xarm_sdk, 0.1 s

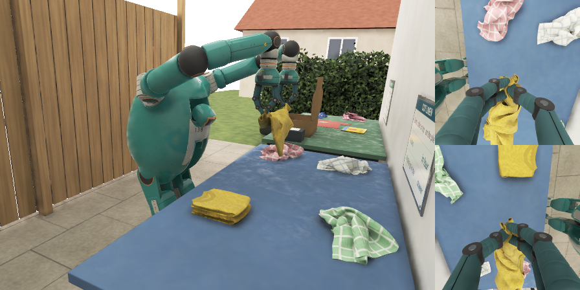R 473 -131 1144, 0 1 -100, -100 0 0, 0, tips 0 -6 146, 12 6 147, -12 6 147. L 477 170 1140, 1 2 -100, 100 0 1, 0, tips 0 7 146, 12 -4 148, -12 -6 145. Base. Camera 794 -1176 1290, -42 87 -26, 89 45 4
right.set_servo_cartesian([473.1, -130.7, 1143.9, -179.9, 0.3, -89.8])
right.set_gripper_position(0)
right.move_thumb(0.0, -5.7, 146.4)
right.move_index(11.5, 6.3, 147.0)
right.move_middle(-11.5, 5.9, 147.2)
left.set_servo_cartesian([476.5, 169.9, 1140.1, 179.5, -0.9, 90.1])
left.set_gripper_position(0)
left.move_thumb(0.0, 7.0, 145.6)
left.move_index(11.5, -3.9, 147.7)
left.move_middle(-11.5, -6.3, 145.1)
base.move(0.0, 0.0, 0.0)

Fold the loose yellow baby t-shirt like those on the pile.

right.set_servo_cartesian([473.7, -130.8, 1147.3, -179.8, 0.3, -89.8])
right.move_thumb(0.0, 21.3, 129.9)
right.move_index(11.5, -13.6, 136.4)
right.move_middle(-11.5, -14.9, 136.6)
left.set_servo_cartesian([477.0, 169.7, 1143.5, 179.4, -1.2, 89.8])
left.move_thumb(0.0, -17.9, 130.4)
left.move_index(11.5, 18.1, 135.8)
left.move_middle(-11.5, 8.8, 137.8)
base.move(0.1, -0.1, 0.0)
